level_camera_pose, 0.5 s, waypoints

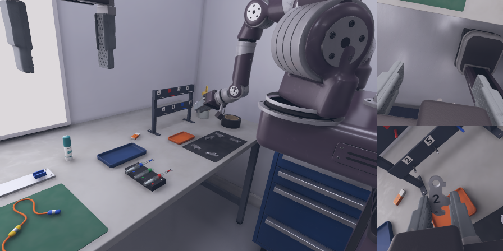R 73 298 990, -62 56 55, 78 38 50, 27. L -157 41 312, 0 100 0, 65 0 76, 94. Base. Camera 465, 3 37 93, 100 -8 0
R518575497438556555578538550027 L461510328500600500565500576094 B500500500

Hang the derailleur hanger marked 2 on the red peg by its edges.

R498573512424518562564505577000
